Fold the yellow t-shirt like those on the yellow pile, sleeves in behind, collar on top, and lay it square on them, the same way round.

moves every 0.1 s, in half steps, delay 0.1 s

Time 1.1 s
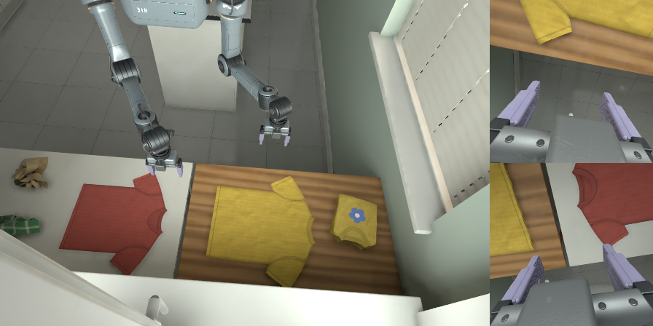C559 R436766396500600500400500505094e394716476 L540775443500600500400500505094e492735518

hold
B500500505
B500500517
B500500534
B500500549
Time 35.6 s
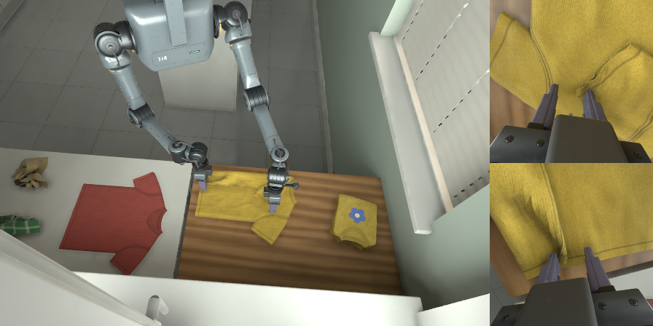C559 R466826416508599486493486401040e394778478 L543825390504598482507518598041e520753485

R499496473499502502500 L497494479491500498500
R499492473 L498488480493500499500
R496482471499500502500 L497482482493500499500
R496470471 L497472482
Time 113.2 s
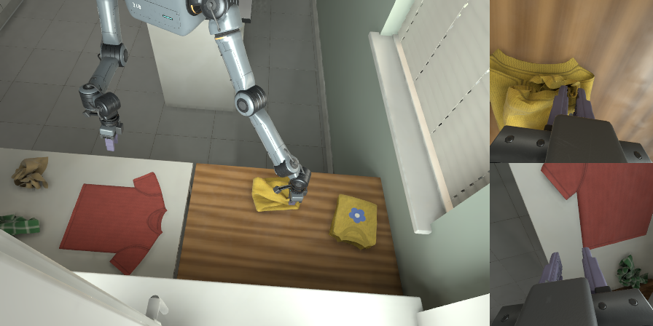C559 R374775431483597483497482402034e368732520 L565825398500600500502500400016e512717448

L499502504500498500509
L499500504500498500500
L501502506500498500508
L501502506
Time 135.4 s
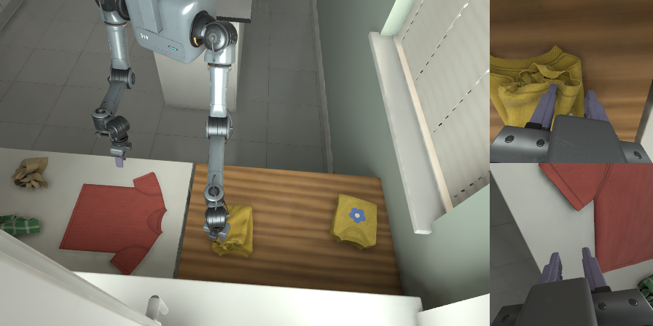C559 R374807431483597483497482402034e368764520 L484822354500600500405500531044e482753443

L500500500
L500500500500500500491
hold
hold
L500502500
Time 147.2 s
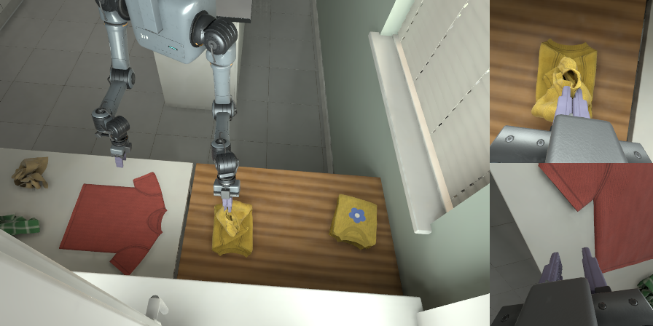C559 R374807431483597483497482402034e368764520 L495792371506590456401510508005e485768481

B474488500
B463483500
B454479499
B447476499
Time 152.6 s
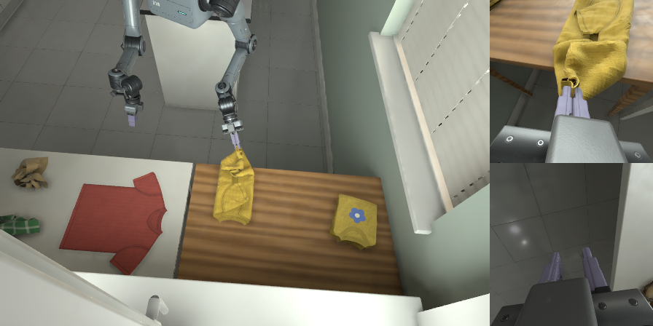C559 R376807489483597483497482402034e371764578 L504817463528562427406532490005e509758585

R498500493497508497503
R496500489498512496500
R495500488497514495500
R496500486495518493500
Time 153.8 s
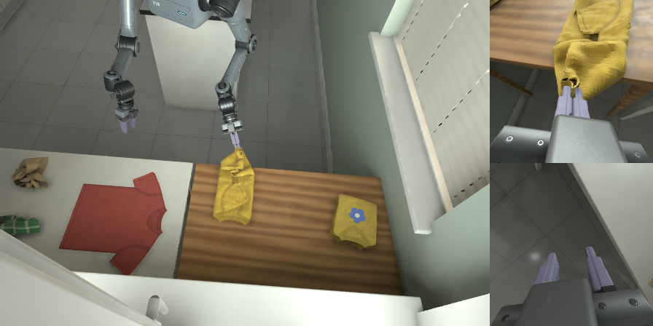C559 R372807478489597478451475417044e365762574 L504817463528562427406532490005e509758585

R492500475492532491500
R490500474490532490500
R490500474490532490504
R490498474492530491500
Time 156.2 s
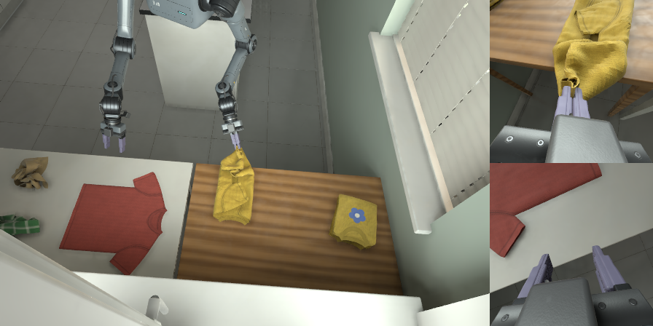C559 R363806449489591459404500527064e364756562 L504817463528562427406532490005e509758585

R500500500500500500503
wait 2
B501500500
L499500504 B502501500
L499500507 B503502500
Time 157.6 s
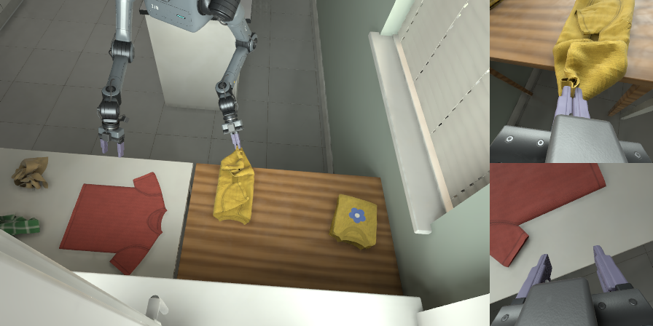C559 R362806441489591459404500527067e364756554 L504817463528562427406532491005e509755584

L505502532 B514506500
L506500531 B514506500
L502500533 B515506500
L502500533 B515506500
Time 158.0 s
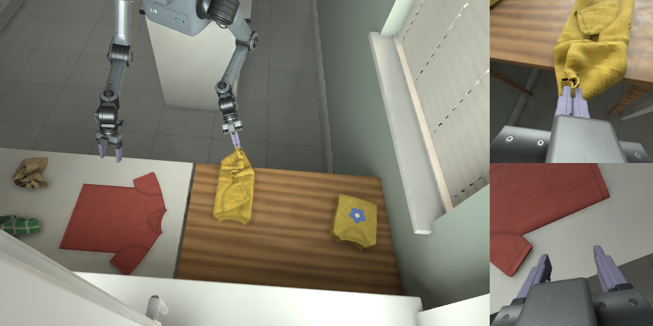C559 R362806435489591459404500527067e363756548 L504817463528562427406532490005e510751582

L503498531 B515506500
L503500531 B514506500
L503502531 B513506500
L503500528 B513505500
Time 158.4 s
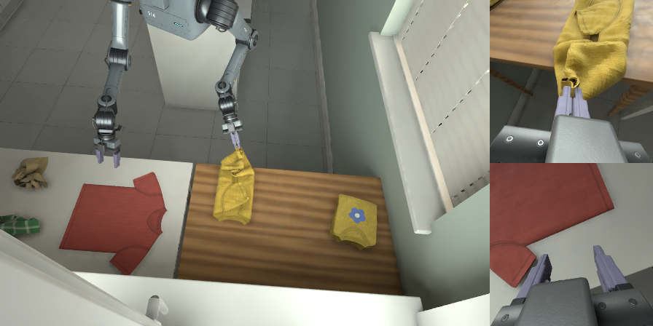C559 R361806428489591459404500527067e363756541 L504817463528562427406532491005e510747580

L502500525 B512504500
L501500521 B511504500
L503500521 B509504500
L503500518 B508504500
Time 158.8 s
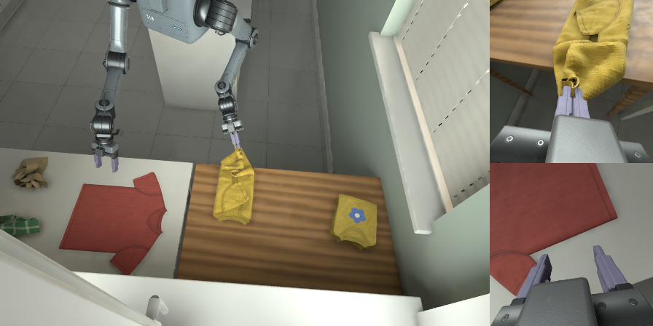C559 R360806422489590459404500527067e362756535 L503817463528562427406532491005e509744579

L501500514 B506503500
L500500510 B505502500
L499500507e507496501 B503501500
hold
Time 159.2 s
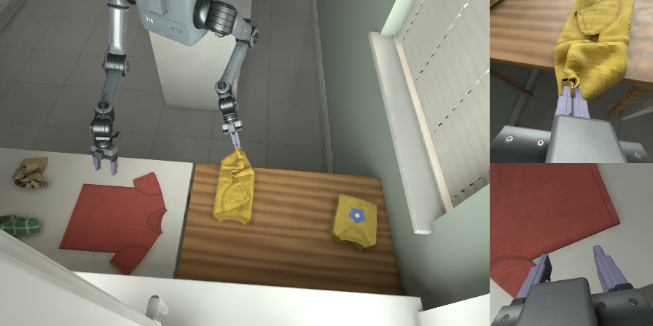C559 R360806419489591459404500527067e362756532 L504817463528562427406532491005e509742577

L500500500
L497500500 B500500501
L495500496 B501500502
L494500495498502499500 B501500504
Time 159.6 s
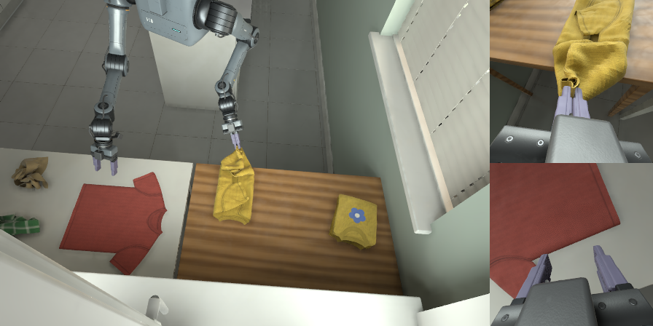C559 R361806419489591459404500527067e362756532 L504817463528562427406532490005e510741577

L494500495 B500500505
L494500495500502500500 B500500505
L492500494 B500500506
L489500491500504500500 B500500507
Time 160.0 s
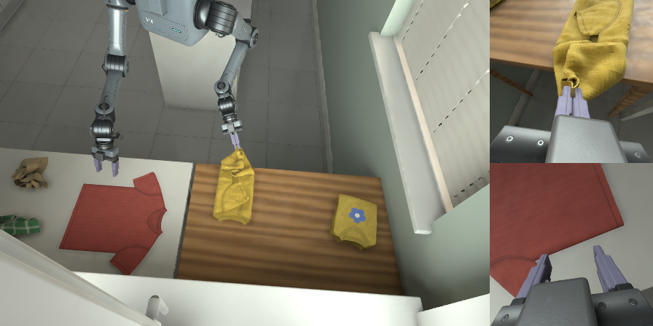C559 R362806418489591459403500526067e362756530 L504817463529561426406532490005e509742577

L488500493 B500500508
L489500494500504500500 B500500509
L488500490500504500500 B500500510
L485500487500506500500 B500500511
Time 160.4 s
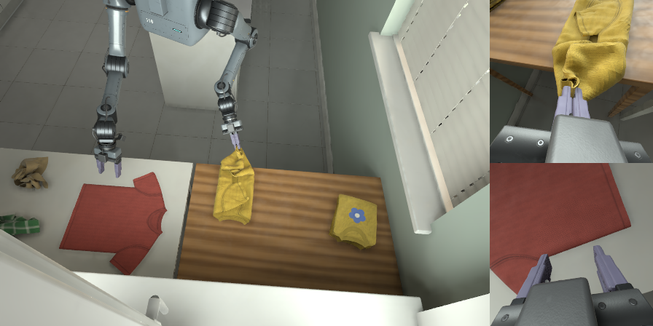C559 R366806416490591459403500523067e363756529 L503817463528561426406532490005e509743578

L482500488500506500500 B500500512
L483500489500504500500 B500500513
L482500488500504500500 B500500514
L480500486500506500500 B500500515
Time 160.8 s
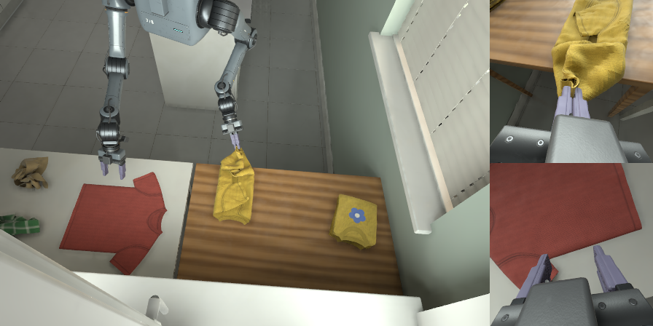C559 R371806413492591458402500520067e364756526 L503817462528561426406532490005e508745579

L480500484500508500500 B500500516
L480500484500506500500 B500500516
L477500484500506500500 B500500517
L474500484500508500500 B500500518
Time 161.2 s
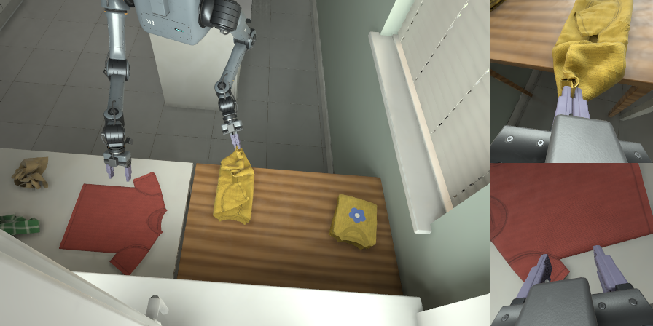C559 R378806411494591458401500515067e365756523 L504817462528561426406532490005e507747581

L476500483500508500500 B500500519
L477500481500508500500 B500500519
L472500480500508500500 B500500520
L472500480500508500500 B500500520
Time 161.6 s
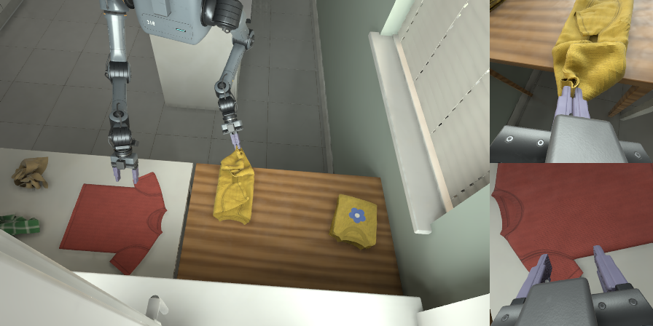C559 R386806408496591458400500509067e367756519 L504817463528561426406532491005e505749582

L472500480500508500500 B500500521
L471500479500508500500 B500500521
L471500479500508500500 B500500522
L471500479500510500500 B500500523
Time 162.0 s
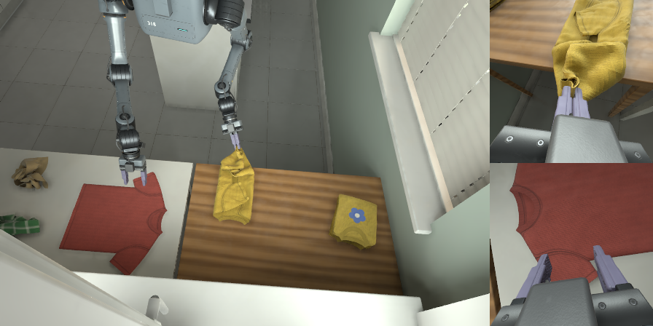C559 R396806405499591458400500503067e370756515 L503817462528561426406532490005e503752584

L469500477500510500500 B500500523
L469500477500510500500 B500500523
L467500478502510501500 B500500524
L467500478500510500500 B500500524
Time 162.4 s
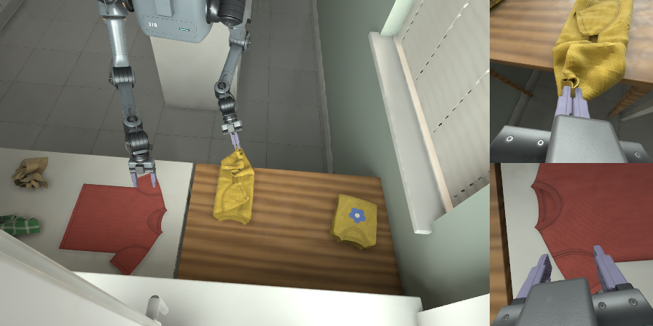C559 R407806403502591458400500496067e373756511 L503817462528561426406532491005e501754585

L468500476500510500500 B500500524
L468500476500510500500 B500500524
L468500476500510500500 B500500525
L467500478500510500500 B500500525
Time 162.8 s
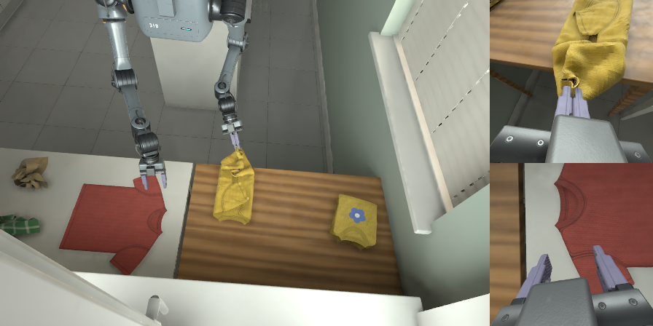C559 R418806402505591458401500488067e377756507 L503817462528562426406532491005e498757587

L465500476500510500500 B500500525
L466500475500510500500 B500500525
R500500500 L468500476500510500500 B500500525
L468500476500510500500 B500500525
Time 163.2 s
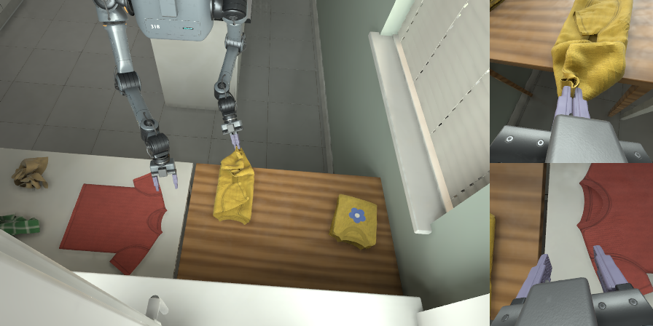C559 R430806401508591458402500481067e381756503 L503817462528561426406532491005e495759588

L467500478500510500500 B500500525
L466498475500510500500 B500500524
L468500476500508500500 B500500524
L468500476500508500500 B500500524
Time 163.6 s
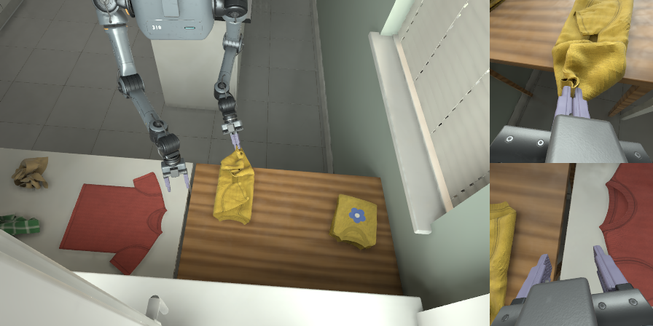C559 R442806401511591459404500473067e385756499 L504817463528562426406532491005e492761589

L467500478500510500500 B500500524
L468500479500510500500 B500500524
L469500477500510500500 B500500524
L469500477500510500500 B500500523
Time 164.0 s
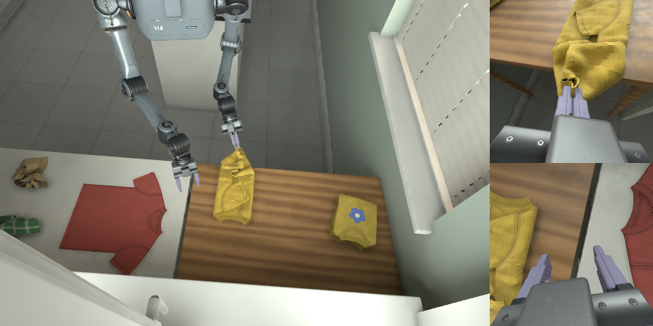C559 R454806402514591460406500466067e390756495 L503817463529561426406532490005e489762589

L471500479500510500500 B500500523
L471500479500508500500 B500500522
L471500479500508500500 B500500522
L471500479500508500500 B500500521
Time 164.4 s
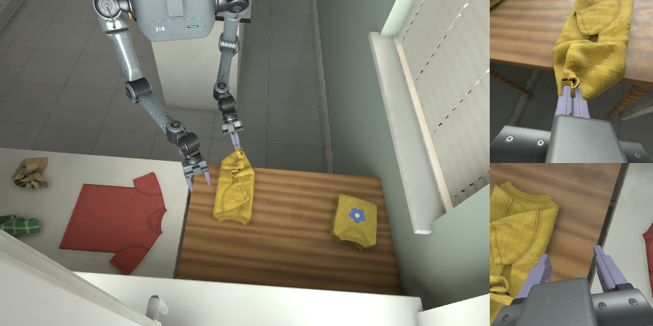C559 R465806404517591461408500460067e394756493 L504817463529561426406532491005e487764590

L472500480500508500500 B500500520
L473500483500508500500 B500500520
L474498481500508500500 B500500520
L476498483500508500500 B500500519
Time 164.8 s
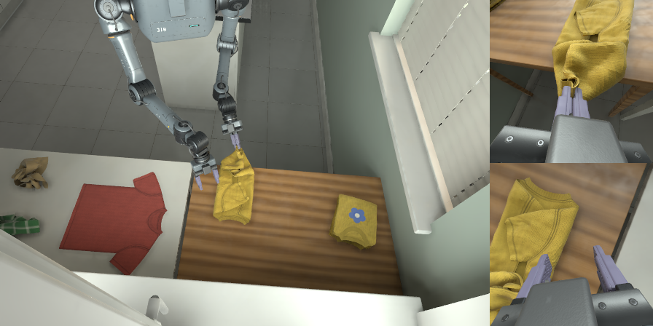C559 R474806407520591462411500454067e398756490 L504817463529562427406532490005e484765590

L476500483500508500500 B500500518
L477502484500506500500 B500500517
L479500485500506500500 B500500516
L480498484500506500500 B500500516
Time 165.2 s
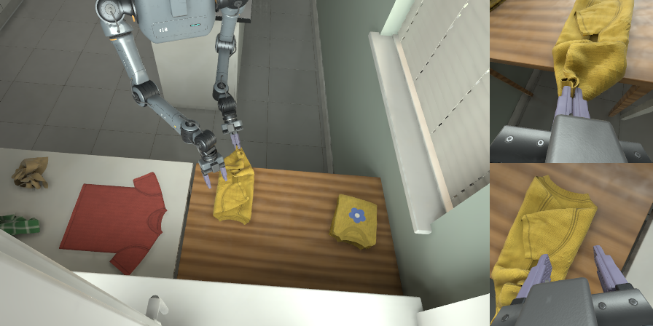C559 R483806409522591463414500449067e402756489 L504817463529562427406532490005e482765590

L481500485500506500500 B500500515
L482502488500506500500 B500500514
L482500488500506500500 B500500513
L483498489499506502500 B500500512
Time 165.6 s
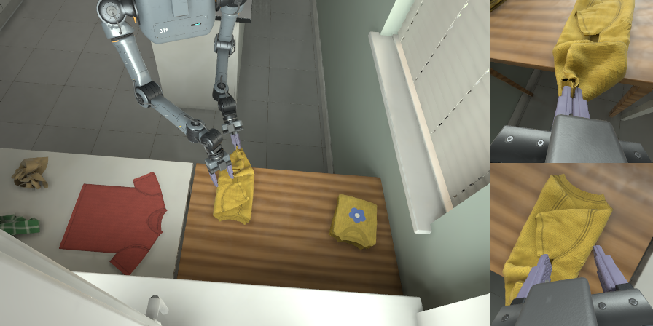C559 R489806412523591464416500445067e405756487 L504817463529561427406532490005e481766590

L486500489 B500500511
L488500490500504500500 B500500511
L488500490 B500500510
L488502493500504500500 B500500508
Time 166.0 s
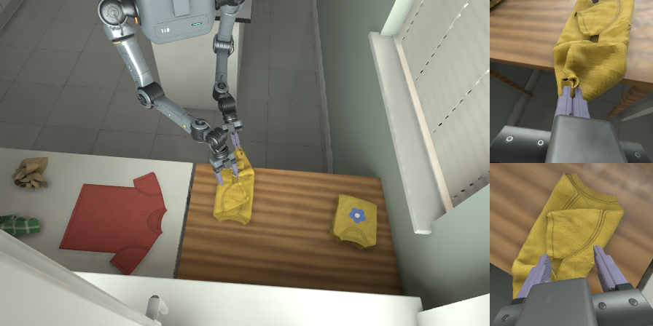C559 R495806414525591465418500442067e408756486 L504817463528561426406532490005e479766591

L489500494 B500500507
L491500495500502500500 B500500507
L492500494 B500500506
L494500495500502500500 B500500504
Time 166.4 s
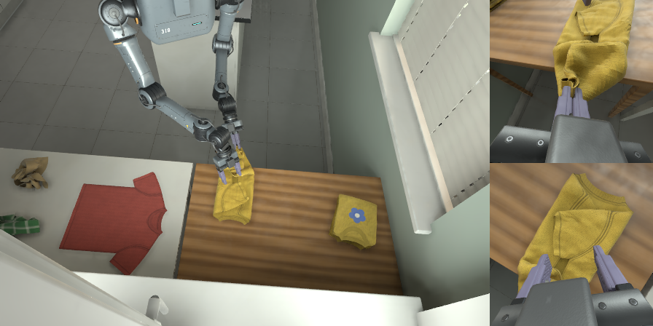C559 R498806415525591466420500440067e409756486 L504817463529561426406532490005e479767591

L495498496 B500500503
B500500503
L498500499
hold
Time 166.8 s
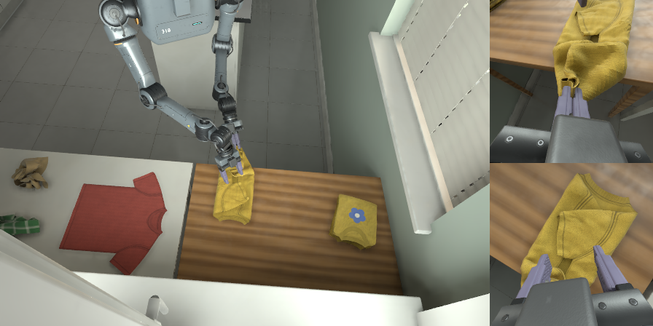C559 R499806416526591466420500439067e410756485 L504817463529561426406532490005e478767591

hold
hold
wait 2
R501508498
R501516496
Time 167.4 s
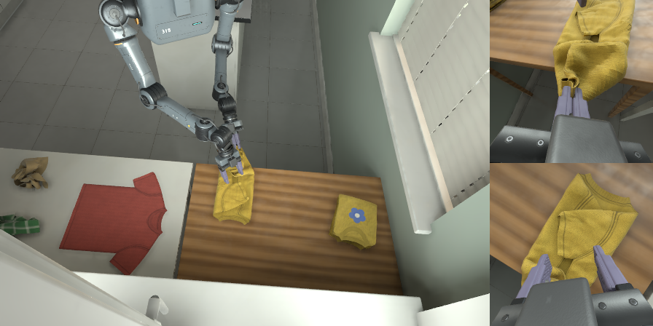C559 R500806416526590466420500439067e410756486 L504817463529561426406532490005e478767591

R501524496502500501500
R502532494503500503500
R504536495
R504534495502500501500
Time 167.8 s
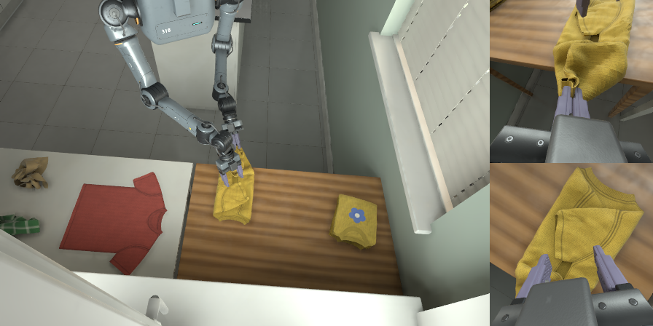C559 R500812415525591467420500439067e412754485 L504817463529561426406532490005e478767591

R503532497502500501500
R502530494503500503500
R501528496
R501524498502500501500
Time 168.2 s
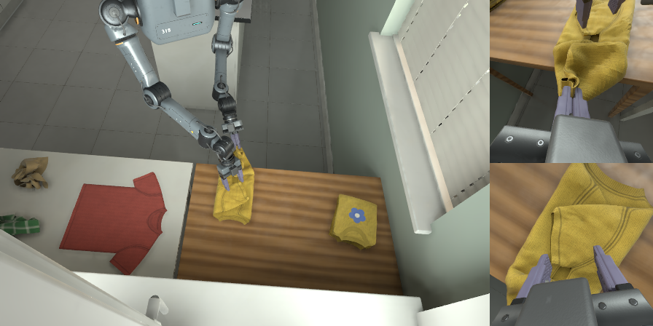C559 R501820414523592469420500439067e415752483 L504817463529561426406532490005e478767591

R500522500502500501500
R501518498
R501516498502500501500
R500514500
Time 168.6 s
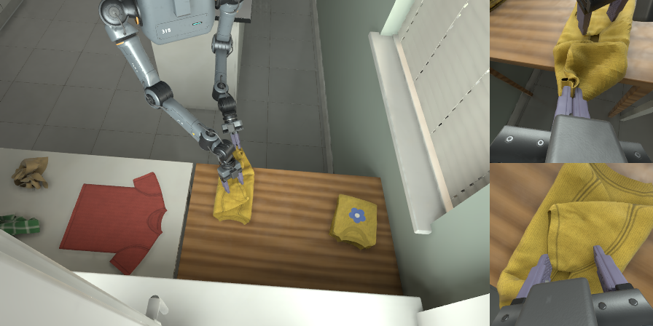C559 R501824414523593470420500439067e417750482 L504817463529561426406532490005e478767591

R499510502
R499506502500500500497
R500502500500500500496
R501500498500500500509
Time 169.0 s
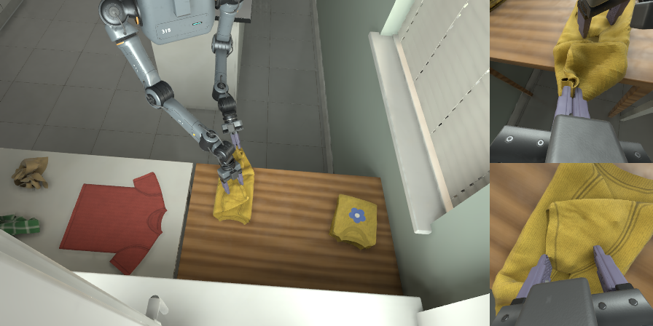C559 R501826414522593470420500439067e418750482 L504817463529561426406532490005e478767591

R500500500
hold
hold
hold
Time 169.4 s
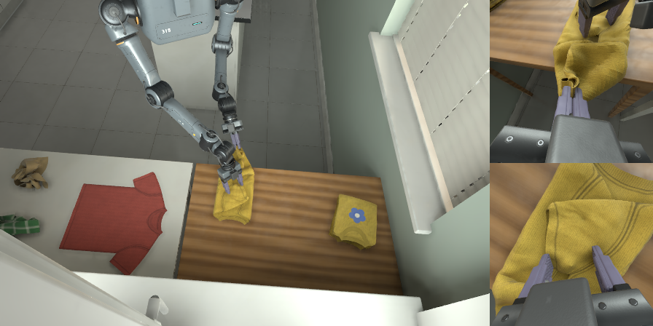C559 R501826414522593470420500439065e419750482 L504817463529561426406532490005e478767591

hold
hold
hold
R500502500
hold
R500502500
R500504500
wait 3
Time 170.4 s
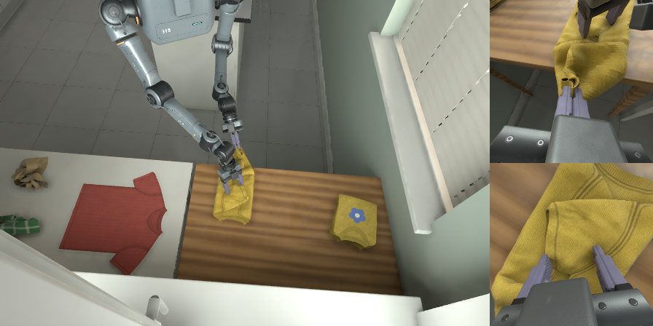C559 R501826414522593470420500439066e419749482 L504817463529561426406532490005e478767591

hold
L500502503
R500504500 L499504507498500499500
L500506513496500499500
L500510516494500498500
L502514517494500498500
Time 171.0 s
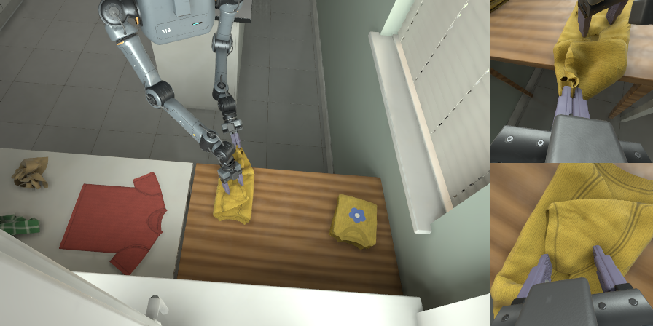C559 R501826414522593470420500439066e419749482 L504818465529559425406532489005e478766592

L500516518494502498500
L502520517493502496500
L500522516493500496500
L500522513493500496500
